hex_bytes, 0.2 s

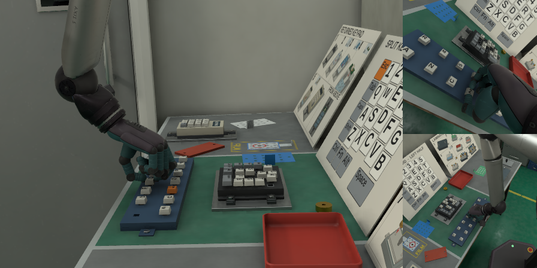R -114 325 931, 2 100 0, 100 -2 -6, 5, tips 18 32 106, 19 60 108, 6 43 72, -10 41 64, -21 39 58. Base. Camera 341, -1 24 97, 100 5 0

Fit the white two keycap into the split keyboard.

7FF80279C800800800FFF8008008008008008008008017ED8008017ED8028037ED800800800
